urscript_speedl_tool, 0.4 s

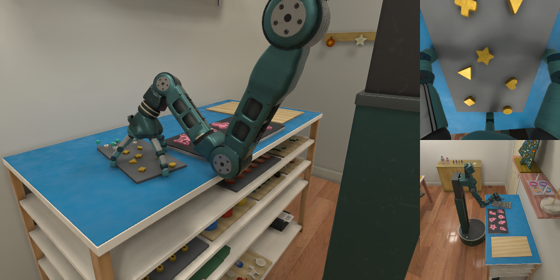R -188 331 699, -1 100 0, 98 1 17, 148, tips 0 -100 142, 86 50 142, -86 50 142. Base. Camera 1115, 0 34 94, 100 1 0

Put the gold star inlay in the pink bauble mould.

speedl(in_tool([-0.026, 0.018, 0.000, 0.00, 0.00, 0.00]), a=5)
rq_move(0)
set_thumb([0.000, 0.000, 0.000])
set_index([0.002, 0.000, 0.000])
set_middle([0.000, 0.000, 0.000])
set_base([0.000, 0.000, 0.000])
